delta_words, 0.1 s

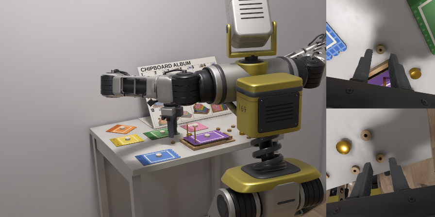R 371 607 1727, 0 100 0, 95 0 31, 29. L 6 608 1680, 0 100 0, 37 0 93, 29. Base. Camera 653, -2 29 96, 100 5 0

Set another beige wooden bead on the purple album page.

R right 0 L left 1 down 12 B500500500
